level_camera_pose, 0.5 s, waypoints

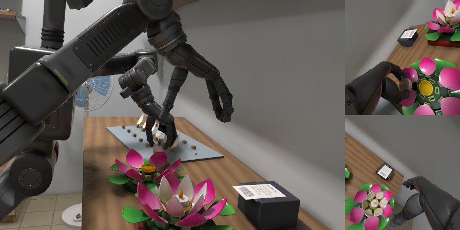R 49 123 610, 0 100 0, 97 0 25, 96, tips 15 -12 123, 21 106 124, 4 106 125, -13 107 122, -28 104 102. L -23 303 975, 0 100 0, -97 0 26, 29, tips 16 -24 124, 24 -68 125, 6 -68 126, -10 -43 56, -22 -41 51. Base. Camera 425, 1 21 98, 100 -6 0
R512531402500600500597500525096t500500500i500500500m500500500r500500500l500500500 L494576494500600500403500526029t500500500i500500500m500500500r500500500l500500500 B500500500

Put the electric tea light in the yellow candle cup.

L487583485500600500404500526015t502479494i498510497m500510497l501500501
